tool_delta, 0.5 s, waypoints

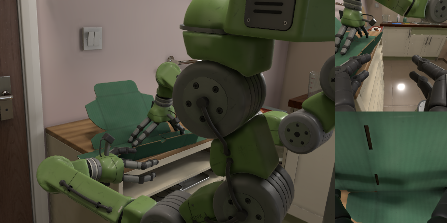R -16 459 1152, -11 98 18, -78 2 -63, 126, tips 18 -102 127, 18 111 120, -18 102 129, -18 -102 129. L -52 417 875, 71 16 68, 69 0 -72, 75, tips 18 46 146, 18 -45 146, -18 -53 146, -18 46 146. Base. Camera 1327, 1 29 96, 100 -5 0

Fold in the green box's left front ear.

R505503514497500500500t501504503i500501494m500504496r500500500 L497459497500499500446t500473495i500539492m500540494r500462491 B500500500
